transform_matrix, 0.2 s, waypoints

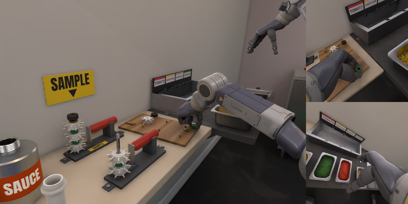R 485 -94 1098, 0 0 -100, 100 0 0, 96, tips 15 -12 123, 21 106 124, 4 106 125, -13 107 122, -28 104 102. L 508 319 826, 4 -37 -93, -100 -10 0, 7, tips 15 -30 124, 16 -60 125, 6 -44 72, -10 -40 65, -21 -39 58. Base. Camera 60 867 1133, 75 -58 -30, -61 -79 2
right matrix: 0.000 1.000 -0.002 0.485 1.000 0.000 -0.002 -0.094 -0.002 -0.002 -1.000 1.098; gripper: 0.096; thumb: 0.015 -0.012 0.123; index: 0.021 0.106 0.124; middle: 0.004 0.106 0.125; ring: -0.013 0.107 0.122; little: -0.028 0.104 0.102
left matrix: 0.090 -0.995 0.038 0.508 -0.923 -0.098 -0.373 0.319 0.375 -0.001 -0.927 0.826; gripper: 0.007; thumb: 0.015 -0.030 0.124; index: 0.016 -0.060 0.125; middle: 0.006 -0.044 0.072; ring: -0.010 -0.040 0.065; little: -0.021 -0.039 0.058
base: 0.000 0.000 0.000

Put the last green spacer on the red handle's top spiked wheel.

right matrix: 0.000 1.000 -0.001 0.485 1.000 0.000 -0.002 -0.094 -0.002 -0.001 -1.000 1.098
left matrix: 0.090 -0.995 0.038 0.508 -0.923 -0.098 -0.373 0.319 0.375 -0.001 -0.927 0.833; gripper: 0.000; thumb: 0.016 -0.043 0.120; index: 0.018 -0.049 0.121; middle: 0.006 -0.044 0.069; ring: -0.010 -0.040 0.062; little: -0.020 -0.040 0.055
